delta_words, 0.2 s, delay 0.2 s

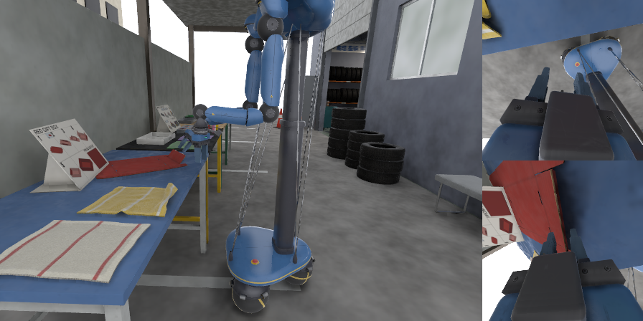R -364 359 1594, -54 74 -40, 59 68 44, 30. L -185 320 1210, 0 100 -1, 37 0 93, 50. Base. Camera 1232, 1 26 97, 100 -3 0

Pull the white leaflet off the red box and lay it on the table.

R left 2 down 1 near 1 tipnear 1 cw 1 L right 0 B500500500
